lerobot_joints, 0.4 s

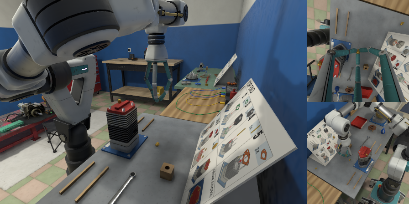R joints 117 14 -86 100 -69 95 -75, 396 90 181, 0 0 -100, 95 -31 0, 9, tips 0 -10 198, 10 6 199, -9 5 199. Torso joints 260. Camera 611 -451 392, -37 86 -36, 92 39 -2
{"j1.pos": 117.2, "j2.pos": 14.1, "j3.pos": -86.3, "j4.pos": 100.1, "j5.pos": -69.4, "j6.pos": 94.7, "j7.pos": -74.6, "grip.pos": 5, "thumb_x.pos": 0.0, "thumb_y.pos": -10.0, "thumb_z.pos": 198.4, "index_x.pos": 10.0, "index_y.pos": 5.9, "index_z.pos": 198.8, "middle_x.pos": -8.9, "middle_y.pos": 5.4, "middle_z.pos": 199.1, "t1.pos": 259.9}

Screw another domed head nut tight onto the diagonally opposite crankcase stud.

{"j1.pos": 116.6, "j2.pos": 22.9, "j3.pos": -78.0, "j4.pos": 109.8, "j5.pos": -66.1, "j6.pos": 101.6, "j7.pos": -112.3, "grip.pos": 0, "thumb_x.pos": 0.0, "thumb_y.pos": -3.0, "thumb_z.pos": 195.7, "index_x.pos": 0.0, "index_y.pos": 0.3, "index_z.pos": 194.8, "middle_x.pos": 2.0, "middle_y.pos": 0.3, "middle_z.pos": 195.1, "t1.pos": 259.0}
